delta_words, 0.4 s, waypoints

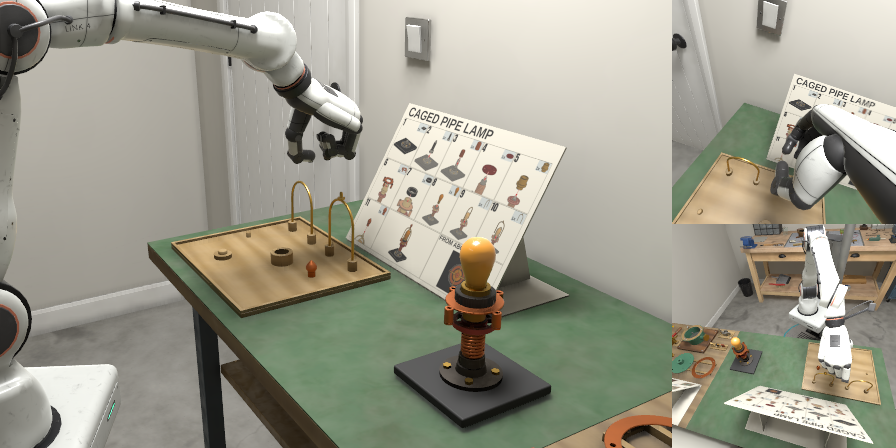R -36 369 1334, -15 94 30, 91 0 42, 4, tips 25 48 154, 25 86 156, 9 61 105, -14 57 94, -30 56 85. Camera 554, 0 35 94, 100 1 0

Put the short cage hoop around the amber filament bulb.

R left 19 down 33 away 47 tipaway 2 ccw 5 tipleft 1 open 1t500500500i500500500m500500500r500500500l500500500
